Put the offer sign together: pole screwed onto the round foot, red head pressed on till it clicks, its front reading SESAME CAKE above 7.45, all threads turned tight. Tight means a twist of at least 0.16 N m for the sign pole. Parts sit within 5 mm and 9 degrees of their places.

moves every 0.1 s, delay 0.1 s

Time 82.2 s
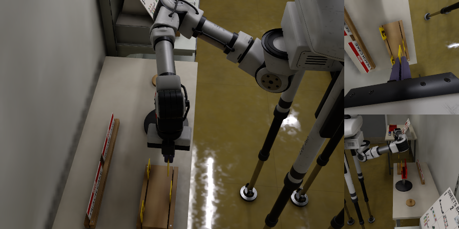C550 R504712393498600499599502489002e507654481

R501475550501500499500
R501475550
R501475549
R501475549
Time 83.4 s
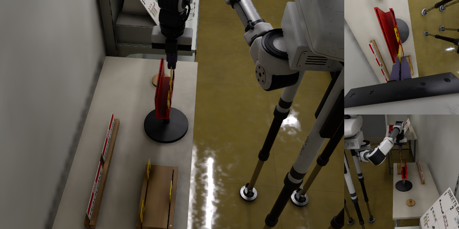C550 R507683457499600499599501490002e554652527

R501507552e544503513
R501518545e542502510
R501531531500500500500e530508508
R501539518e517515507
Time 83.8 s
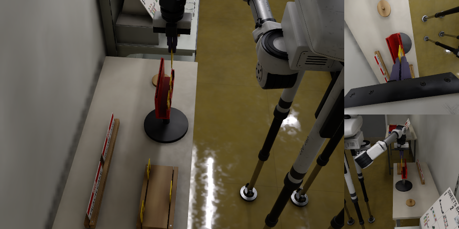C550 R508687478500600500599500489002e573653533

R500537507
R500527502
R500513500
R500504500
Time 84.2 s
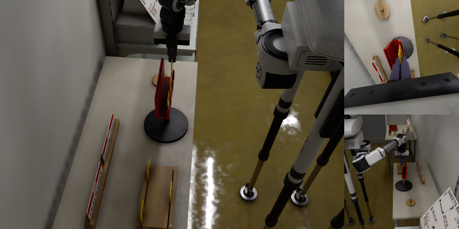C550 R508701481500600500599500490002e578659535

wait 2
R501502500
R501505500
R500506500
R500506500
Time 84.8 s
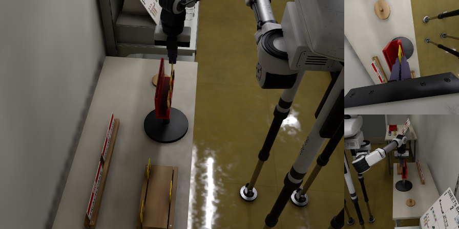C550 R508702481500600500599500490002e578660536

R499505500
R498504500
R498505500
R500508500
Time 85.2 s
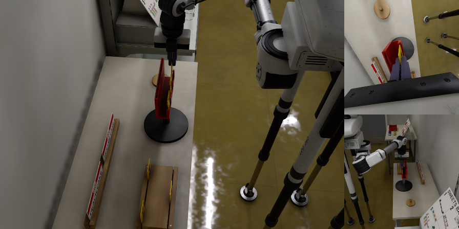C550 R507705481500600500599500489002e577661536

R500512500
R501514500
R501515500
R500515500
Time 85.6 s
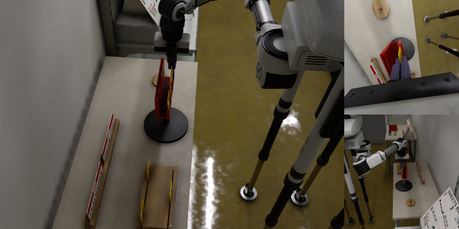C550 R508709481500600500599500490002e578663536

R500513500
R500509500
hold
R500501500
